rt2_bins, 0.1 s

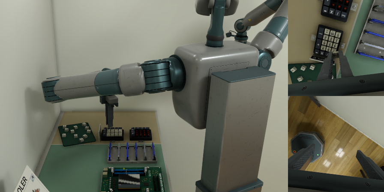R 393 -456 322, 0 0 -100, 0 -100 0, 128. L 534 236 97, 0 0 -100, -100 1 0, 18. Base. Camera -914 805 889, 82 -43 -38, -46 -89 2

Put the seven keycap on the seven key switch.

0 128 128 128 128 128 128 0 122 113 126 128 128 162 225 128 128 128
